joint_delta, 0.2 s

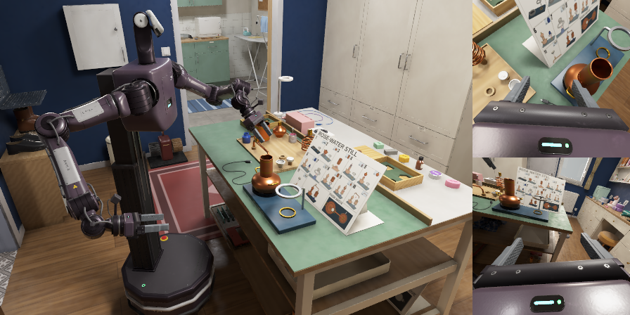R joints 97 140 -136 92 -3 66 -153, 226 -541 963, 90 40 -18, 44 -84 32, 110. L joints 47 35 -47 110 -72 -49 -74, 554 61 1014, 59 -26 -76, -39 -92 0, 80. Torso joints 783. Base. Camera 576 -1394 1634, -10 89 -45, 99 10 -3

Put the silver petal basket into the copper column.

L483565530513509522508500
